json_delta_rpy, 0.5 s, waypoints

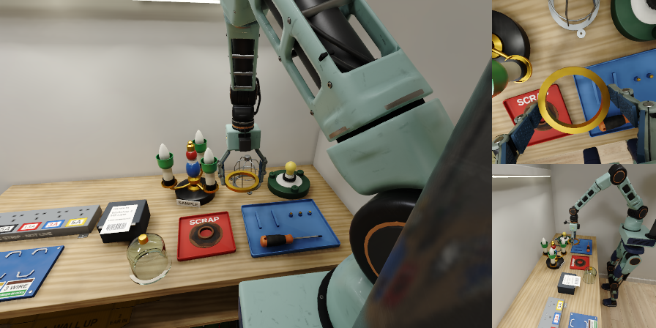R 529 104 151, 0 0 -100, 2 -100 0, 112. Base. Camera -87 187 580, 85 -13 -51, -14 -99 2

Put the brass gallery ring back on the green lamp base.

{"arm": {"position": {"x": 90.7, "y": -178.7, "z": 1.5}, "rotation": {"roll": -0.2, "pitch": -0.3, "yaw": -0.5}, "grip": 0.78}}
